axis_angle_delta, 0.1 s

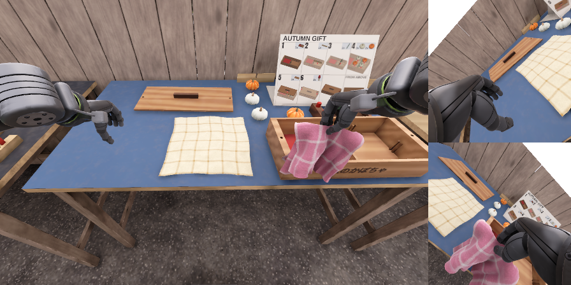R 415 -248 228, 1 1 -100, 100 3 1, 0, tips 12 38 102, 17 49 105, 3 50 105, -11 45 102, -23 46 92. L 464 253 182, 9 0 -100, -100 -1 -9, 46, tips 12 -10 104, 18 -68 106, 3 -68 105, -11 -69 102, -23 -70 92. Base. Head 0 46. Camera 133 0 482, 70 0 -72, 0 -100 0

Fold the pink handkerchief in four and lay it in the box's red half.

right position: -1.4 -2.6 -1.0; rotation: -0.65 0.76 -0.08 0.3; thumb: 0.2 1.0 -0.4; index: 0.0 -0.9 -0.3; middle: 0.0 -0.3 -0.1; ring: 0.0 0.0 0.0; little: 0.0 0.0 0.0
left position: 0.0 0.0 0.0; gripper: 4.6; thumb: 0.0 0.0 0.0; index: 0.0 0.0 0.0; middle: 0.0 0.0 0.0; ring: 0.0 0.0 0.0; little: 0.0 0.0 0.0
base: 0.0 0.0 0.0
